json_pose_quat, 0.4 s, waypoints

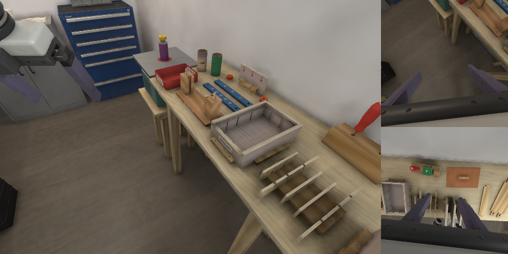R 381 -549 413, 0 0 -100, -91 -41 0, 75. L 502 284 267, 39 0 -92, 0 -100 0, 128. Base. Head 0 43. Camera 153 0 497, 73 0 -68, 0 -100 0
{"right": {"position": [0.381, -0.549, 0.413], "rotation": [0.000, 0.839, -0.544, 0.001], "gripper": 0.075}, "left": {"position": [0.502, 0.284, 0.267], "rotation": [0.000, -0.980, -0.001, -0.198], "gripper": 0.128}, "base": [0.000, 0.000, 0.000], "head": [0.001, 0.751]}

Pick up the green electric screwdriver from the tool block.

{"right": {"position": [0.423, -0.554, 0.364], "rotation": [0.000, 0.836, -0.548, 0.002]}, "head": [0.003, 0.751]}
